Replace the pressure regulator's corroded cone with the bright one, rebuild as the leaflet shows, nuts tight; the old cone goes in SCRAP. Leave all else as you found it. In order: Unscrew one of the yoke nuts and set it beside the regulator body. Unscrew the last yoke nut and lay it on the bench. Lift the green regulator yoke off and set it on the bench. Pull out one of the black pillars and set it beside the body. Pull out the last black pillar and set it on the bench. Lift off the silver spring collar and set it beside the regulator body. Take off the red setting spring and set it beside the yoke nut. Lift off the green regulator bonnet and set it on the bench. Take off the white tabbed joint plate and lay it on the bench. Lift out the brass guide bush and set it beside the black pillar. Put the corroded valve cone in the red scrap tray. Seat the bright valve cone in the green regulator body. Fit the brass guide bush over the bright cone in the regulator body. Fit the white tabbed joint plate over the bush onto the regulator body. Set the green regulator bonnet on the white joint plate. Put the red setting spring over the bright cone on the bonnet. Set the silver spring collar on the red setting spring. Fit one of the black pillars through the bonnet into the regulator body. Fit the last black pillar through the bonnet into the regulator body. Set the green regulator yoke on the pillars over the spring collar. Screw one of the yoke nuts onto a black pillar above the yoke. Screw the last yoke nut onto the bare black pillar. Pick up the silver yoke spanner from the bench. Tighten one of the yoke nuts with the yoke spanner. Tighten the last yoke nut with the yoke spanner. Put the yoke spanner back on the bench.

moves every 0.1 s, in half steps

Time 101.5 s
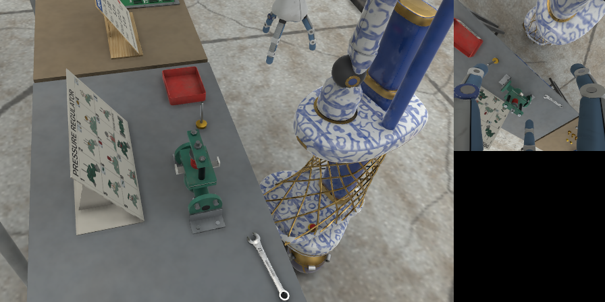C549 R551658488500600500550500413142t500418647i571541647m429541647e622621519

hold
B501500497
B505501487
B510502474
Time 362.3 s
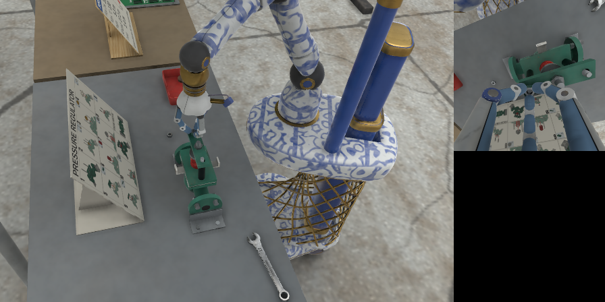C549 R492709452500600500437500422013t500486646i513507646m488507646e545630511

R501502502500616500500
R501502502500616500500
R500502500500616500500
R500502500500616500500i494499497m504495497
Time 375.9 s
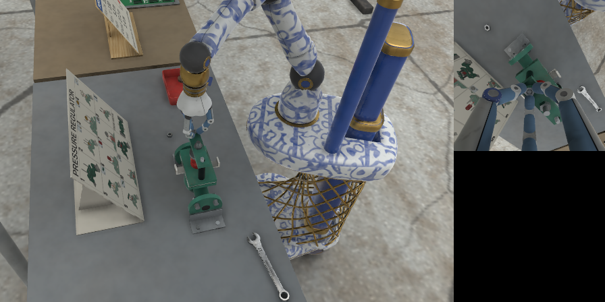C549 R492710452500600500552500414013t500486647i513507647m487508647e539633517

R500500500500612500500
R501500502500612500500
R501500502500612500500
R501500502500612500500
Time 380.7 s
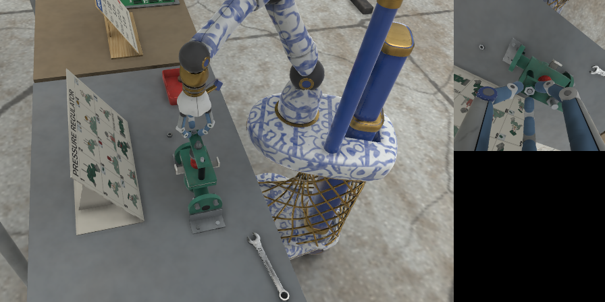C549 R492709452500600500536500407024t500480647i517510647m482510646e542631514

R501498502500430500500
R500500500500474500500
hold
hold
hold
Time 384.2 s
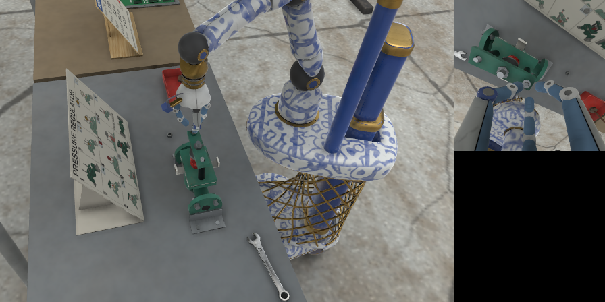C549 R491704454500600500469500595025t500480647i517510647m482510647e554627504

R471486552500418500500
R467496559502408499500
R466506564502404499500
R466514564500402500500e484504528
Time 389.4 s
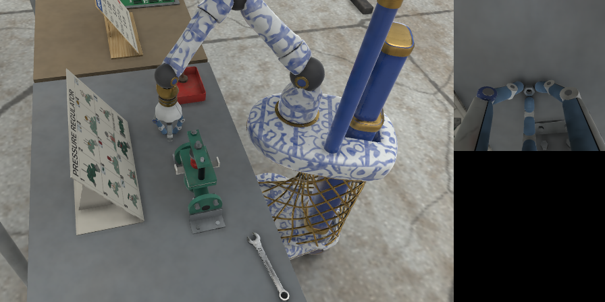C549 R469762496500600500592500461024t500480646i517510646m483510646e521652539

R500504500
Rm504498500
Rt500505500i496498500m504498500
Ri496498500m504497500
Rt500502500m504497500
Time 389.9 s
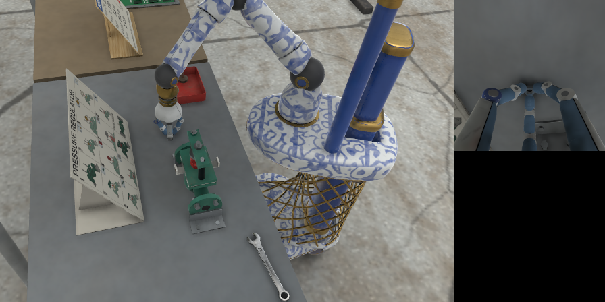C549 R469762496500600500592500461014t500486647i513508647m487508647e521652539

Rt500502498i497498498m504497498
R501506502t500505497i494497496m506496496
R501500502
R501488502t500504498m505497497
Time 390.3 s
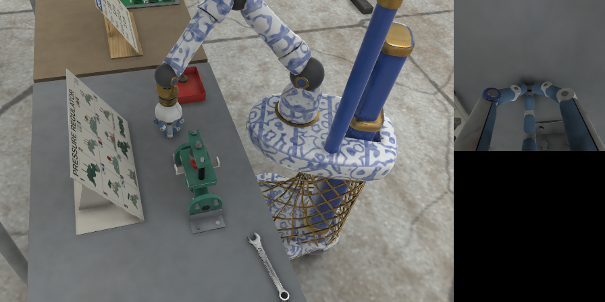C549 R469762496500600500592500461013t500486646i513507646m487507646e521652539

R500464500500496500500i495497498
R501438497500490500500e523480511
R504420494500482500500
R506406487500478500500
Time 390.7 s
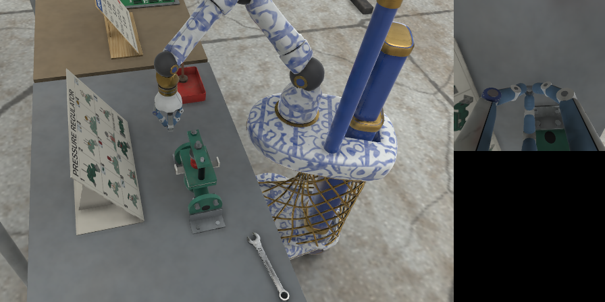C549 R469748496500600500595500470013t500486646i513507646m487507646e526648541

R510400478502476499500
R513400468502476499500
R518404460500476500500
R522408451499476498500
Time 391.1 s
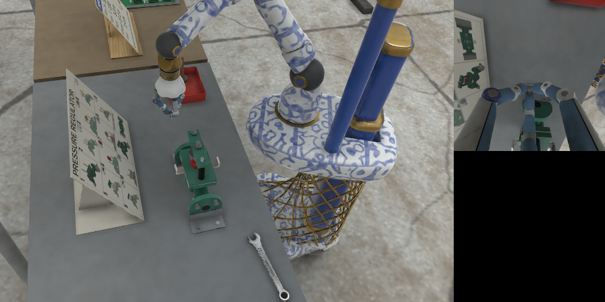C549 R473726488499600500599501487013t500486646i513507646m487507646e533640538

R527416441499476498500
R530424431501476497500
R532432424500476500500
R534440419500474500500
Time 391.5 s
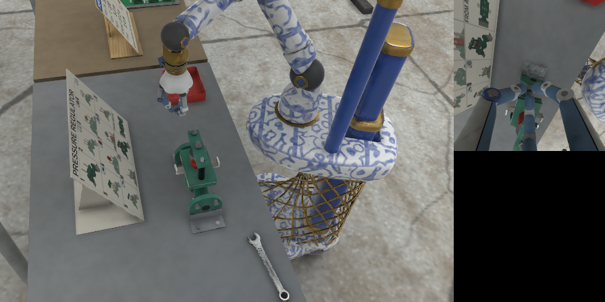C549 R479710473499600500600501505013t500486646i513507646m487507646e536636532

R537448416499474498500
R538454412499476498500
R539462407500476500500
R540472405500476500500
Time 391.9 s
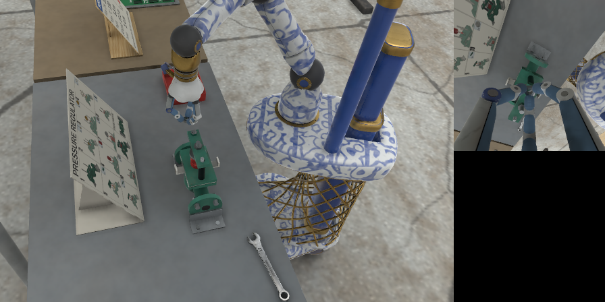C549 R487701454500600500597500523013t500486646i513507646m487507646e534636522

R542480404500476500500
R542486404498476501500
R539494409498478501500
R536504418499480498500
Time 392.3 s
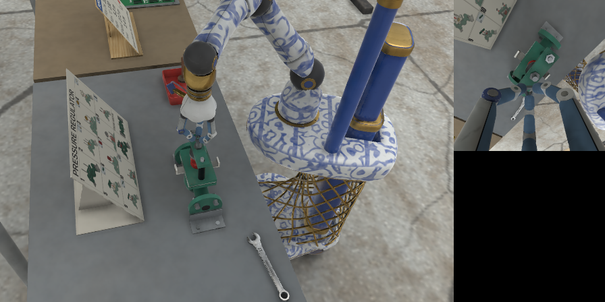C549 R496699434500600501592500539013t500486646i513507646m487507646e530639509

R525512441499486498500
R513518468498492501500
R505516490
R502508499
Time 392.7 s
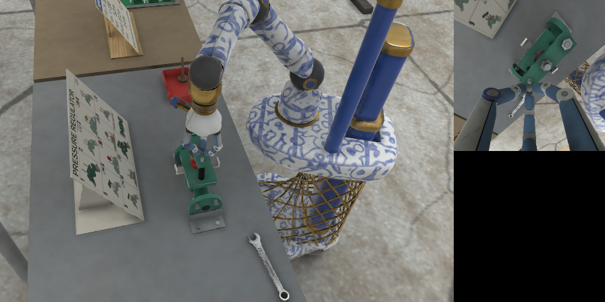C549 R498702427500600500590500544013t500486646i513507646m487507646e528641503

hold
hold
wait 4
R500502500
R498506501
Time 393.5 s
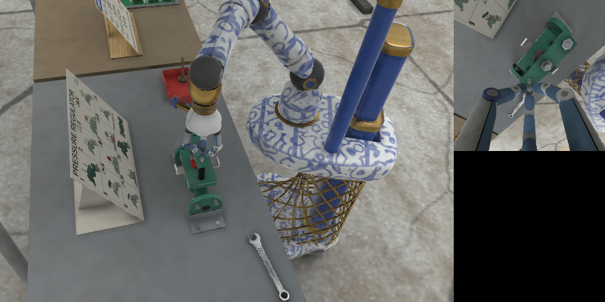C549 R498702427500600500590500544013t500486646i513507646m487507646e528641503

R498510501
R498510501
R501510502e491506505
R501510502
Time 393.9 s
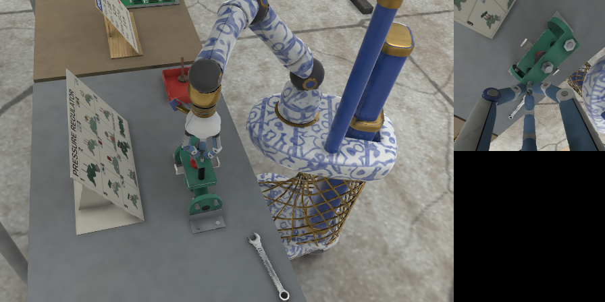C549 R498705427500600500590500544013t500486646i513507646m487507646e527642504

R498510501
R500510500
R500510500
R500510500
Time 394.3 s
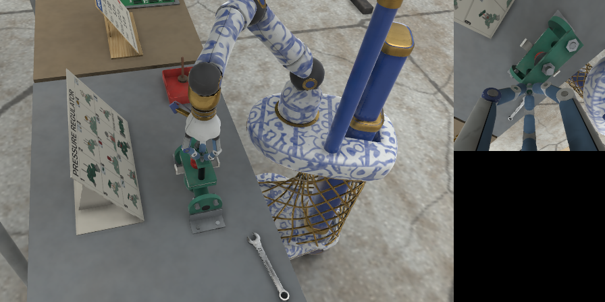C549 R498707428500600500590500544013t500486646i513507646m487507646e526643504

R500510500
R500510500
R501508502
hold
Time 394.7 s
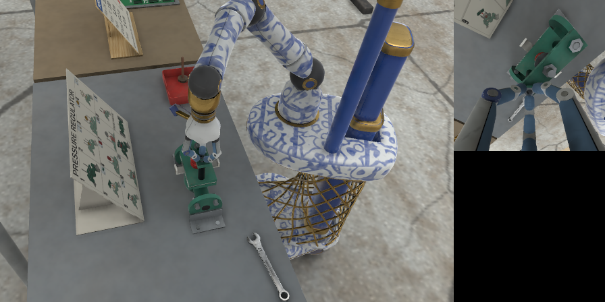C549 R498709428500600500590500544013t500486646i513507646m487507646e526643504

hold
R500500500500502500500
R500500500500514500500
R500502500500554500500
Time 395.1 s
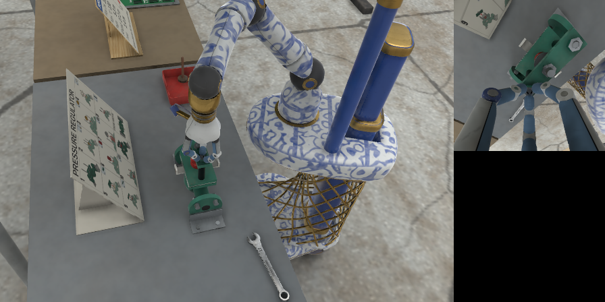C549 R498709428500600500591500540012t500486646i512507646m487507646e526643504

R500502500499594498500
R500500500499612498500
R500500500500616500500
R500502500500616500500
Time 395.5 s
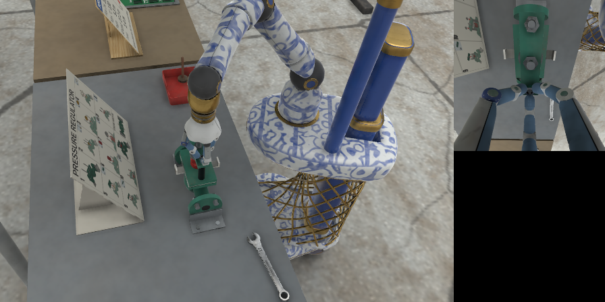C549 R498709427500600500594500466012t500487646i513506646m488508646e532639501

R501502502500616500500
R498502501500616500500
R500502500500616500500t500503499i494498497
R500502500499616498500e516492491
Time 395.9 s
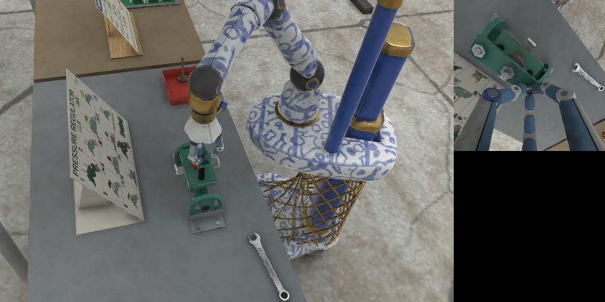C549 R498709428500600500536500407012t500487646i513507646m488508646e538635498

R500502500499618498500
R498502501500618500500
R498502501500616500500
R498502501500616500500
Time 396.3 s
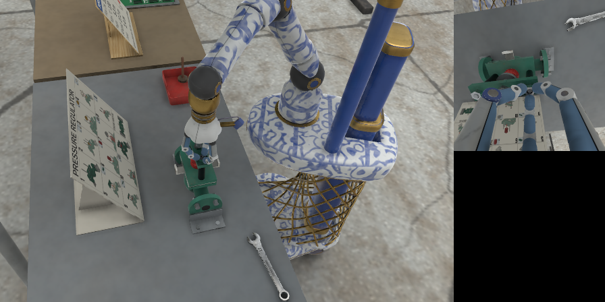C549 R498709427500600500453500412012t500487646i513507646m488508646e542634496

R498502501500616500500
R498502501500616500500
R499502503500616500500i493499497m503497499
R498502501500616500500
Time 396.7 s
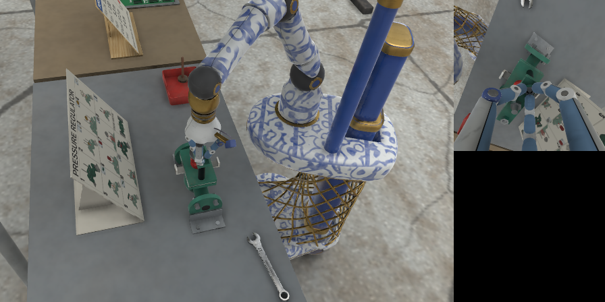C549 R498709427500600500403500478012t500486646i513506646m488507645e545632493

R498502501500618500500
R499502503500618500500
R499504503500616500500
R499504503502616499500
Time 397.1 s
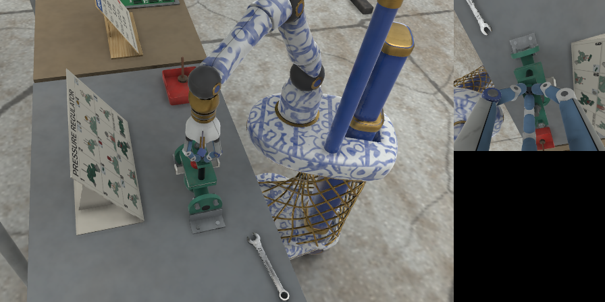C549 R498709427500600500420500560011t500486646i511507645m488507646e549632491

R499504503502616499500i496498498
R499504503500616500500
R499504503500616500500
R498504501502618499500i497499499
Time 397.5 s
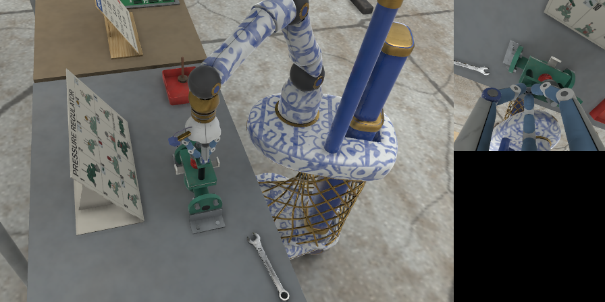C549 R498709427500600499492501600011t500485646i511506644m488506646e551631489

R498504501502610499500
R499504503500568500500
R499504503500526500500
Ri499498499
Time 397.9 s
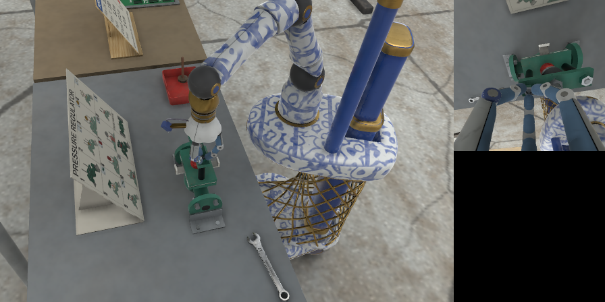C549 R498709427500600499544501590011t500486646i510507645m487507646e553631487

hold
R500500500500500500500
hold
Rt500505498i499498500m504497497
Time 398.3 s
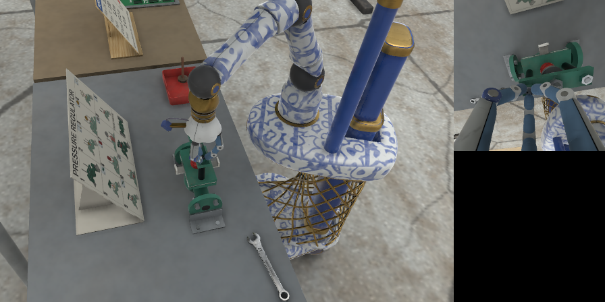C549 R498709427500600499545501589010t500487646i511506644m488507646e553631487

hold
R500500500500500500500
hold
Rt500501500i497499499m503499500
hold
Rm503499499
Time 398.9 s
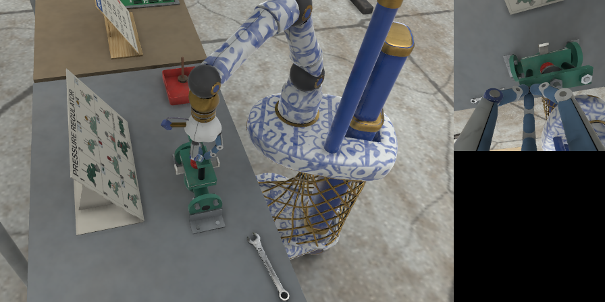C549 R498708427500600499545501589006t500490645i510505645m490505645e553631487

R498504501500496500500t500499500i499500499m502500499
R499506503502490499500t500495501i503502501m498502501
R499508503502458499500t500491502i507505502m494504502
R498506501500416500500t500491502i508505502m493505502
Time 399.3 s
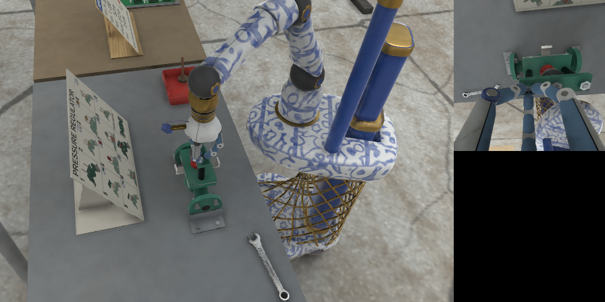C549 R498709427500600500525500597015t500484646i513507646m487506645e552631487

R498506501500388500500t500493502m492506503
R500502500501378502500m495505501
R502498499501378502500t500499500m498502500
R500498500500378500500m501500500
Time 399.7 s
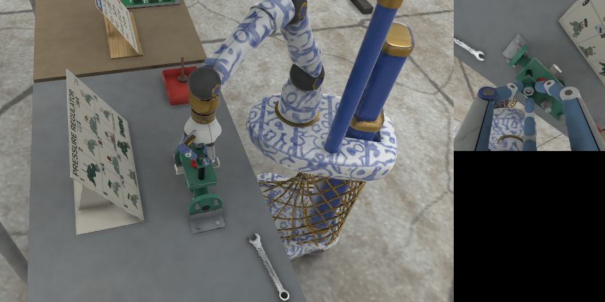C549 R498709428500600500441499581026t500479647i518510646m482511647e550632489

R498500501500380500500m501499500
R500500500500380500500
R503500501500378500500
R500500500500378500500
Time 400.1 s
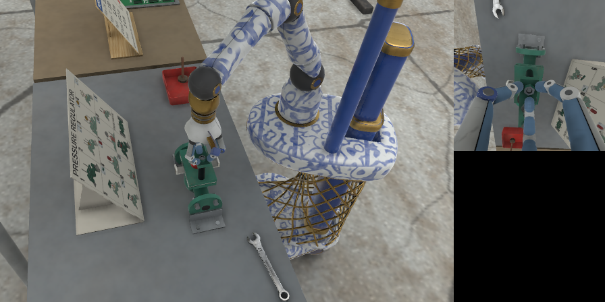C549 R498709428500600500400500505025t500480647i518510646m482510647e548632491

R500500500500380500500
R500500500500380500500
R501500502500378500500
R500498500500378500500
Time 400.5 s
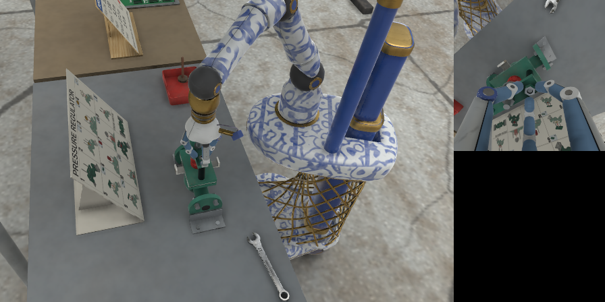C549 R498709428500600500433500425025t500480647i518510646m482510647e545633494

R500498500502380499500e477508514
R500500500502380499500
R500500500500380500500
R502500499500378500500
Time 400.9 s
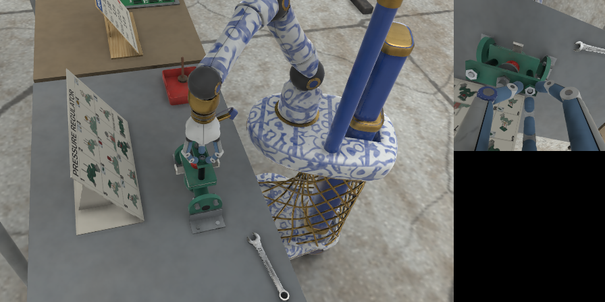C549 R498709428500600500516500401025t500480647i518510646m482510647e540634497

R500500500500378500500
R498500501500380500500
R500498500500380500500
R502498499500378500500
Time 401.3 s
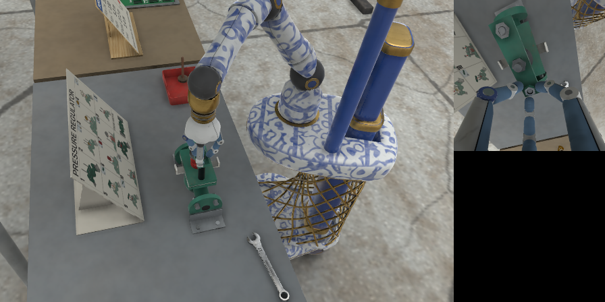C549 R498709427500600500587500451025t500480647i518510646m482510647e536636499

R500500500500378500500e470518516
R500500500500380500500
R500500500501412502500
R500500500501458502500
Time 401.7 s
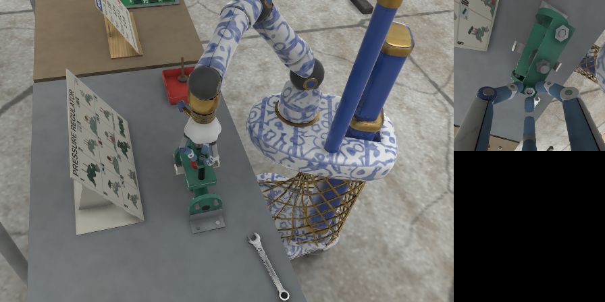C549 R498709428500600500598500521025t500480647i518510646m482510647e530640502

hold
hold
hold
Rt500501500m501499500
R500500500500504500500t500505500i496498500m505497500
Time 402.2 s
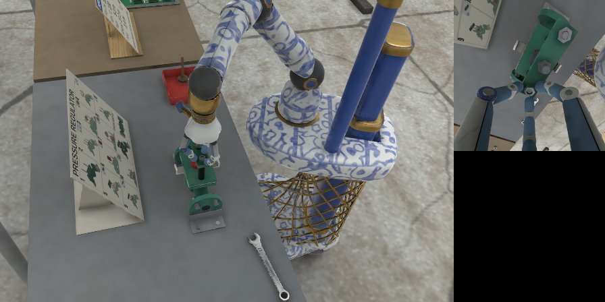C549 R498709428500600500597500522025t500480647i518510646m483510647e530640502

R501502502499516498500
R501502502499556498500t500505500m505497500
R500502500500596500500t500505500i496498500
R500500500500616500500t500505500i496498500m501499499
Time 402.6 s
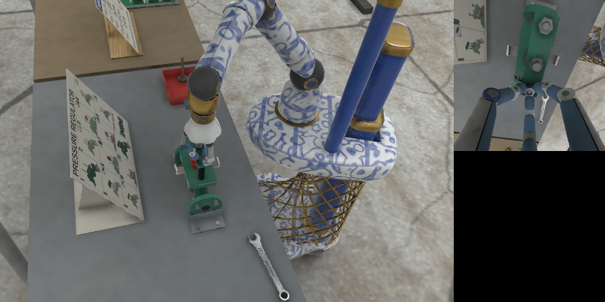C549 R498710428500600500599500484016t500485647i514508646m486509648e533638501

R501500502500620500500t500502499i499500500m503498498
R501500502500622500500t500504497i495497497m507495496
R500500500500622500500t500505497i494496496m509494496
R500500500500620500500e518492490
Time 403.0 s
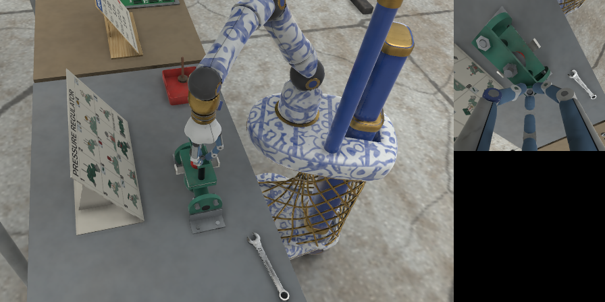C549 R498710427500600500549500413014t500486647i513507646m487508647e538635498

R500498500500620500500i494497497
R500498500500622500500i494498497m507495497
R501500502500622500500
R499500503500620500500
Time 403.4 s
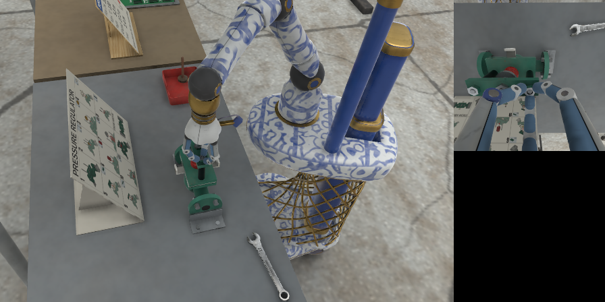C549 R498710428500600500463500407014t500486647i514507646m488508647e542633495

R498498501500620500500
R498498501500622500500
R500500500500622500500
R498500501500620500500
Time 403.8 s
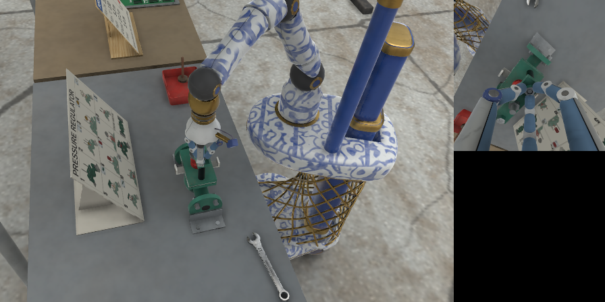C549 R498710427500600501405500470014t500486647i514507646m488508647e546632492

R498498501498620501500
R498498501498622501500
R499500503500622500500
R498500501500620500500
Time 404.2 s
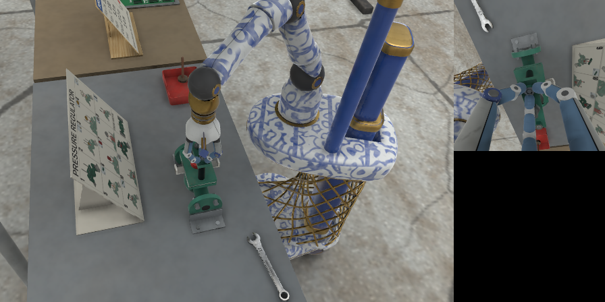C549 R498710427500600500417500555014t500485647i514507646m488507647e549632490

R498500501500620500500m505496497
R499500503500622500500
R499500503500622500500
R499500503502622499500
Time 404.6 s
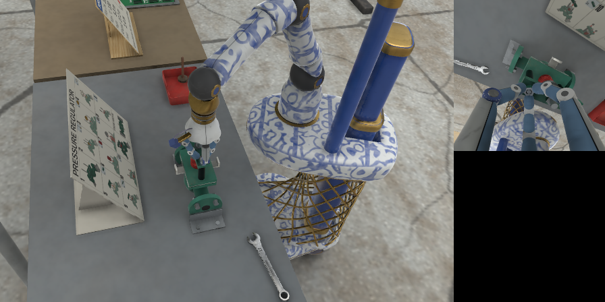C549 R498710427500600500490500600014t500485647i513507646m487506647e552631488

R499500503502612499500
R499500503500572500500
Ri496498498m508497496
hold
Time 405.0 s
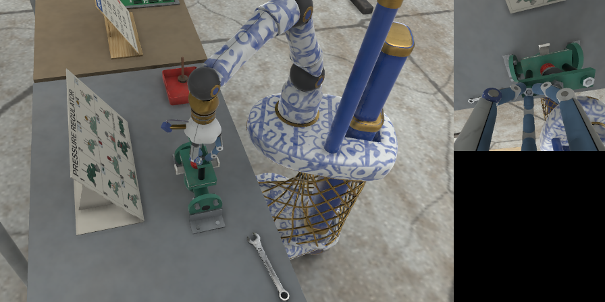C549 R498710427500600500544500590013t500485647i512507645m487506647e553631486

hold
R499498503500496500500t500503498i498499499m504499498
R499496503500484500500t500499500i499500500m500499500
R499496503500446500500i501500500m499500500
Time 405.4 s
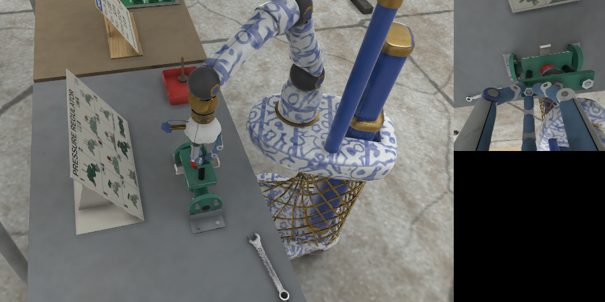C549 R498709427500600499535501594015t500484647i512507646m486507648e553631487

R499498503500410500500t500498500i502501500m499501500
R500500500500392500500t500498500i503502500m498502500
R500500500500388500500t500498500i503502500m498502500
R500500500501386502500t500497499m497502499
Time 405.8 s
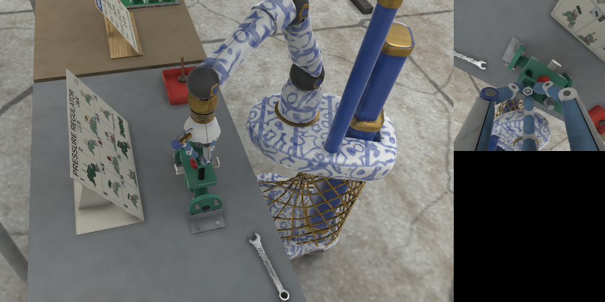C549 R498709428500600500459500591021t500481647i515509645m483508648e551631488

R502500499500388500500i501500500e484502514
R502498499500388500500
R500498500500388500500i501500501m500501500
R500500500500388500500t500501500i502501501
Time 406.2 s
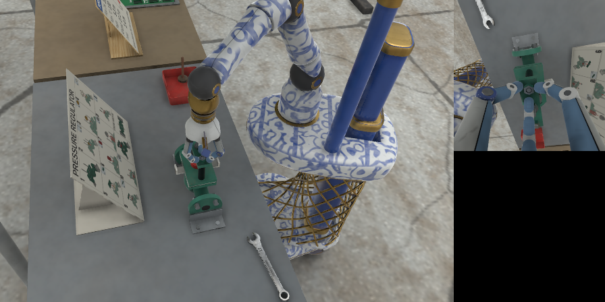C549 R498709428500600500405500531024t500479646i516509646m482510647e548632491

R500500500500388500500
R500500500500388500500
R500500500500388500500
R500500500500388500500
